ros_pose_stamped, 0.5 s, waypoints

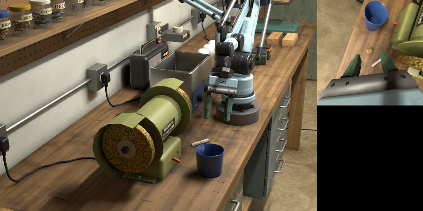R 192 193 116, 28 33 -90, 94 -26 20, 56. Camera 895 1467 747, -34 -86 -38, -93 38 -2
pose: {position: {x: 0.1921, y: 0.1933, z: 0.1158}, orientation: {x: -0.762, y: -0.608, z: -0.220, w: 0.043}}
gripper: {position: 0.0560}

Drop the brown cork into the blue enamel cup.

pose: {position: {x: 0.2028, y: 0.2008, z: 0.0609}, orientation: {x: -0.823, y: -0.524, z: -0.207, w: 0.065}}
